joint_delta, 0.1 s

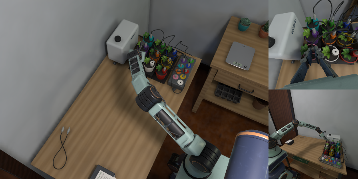R joints 10 65 -46 66 20 29 37, 611 -518 171, 17 -63 -76, -97 -26 -1, 12. Torso joints 399. Base. Camera 179 416 1511, 22 -44 -87, -89 -46 0

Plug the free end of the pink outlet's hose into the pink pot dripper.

R496500497504500493504512 T501 B500500500
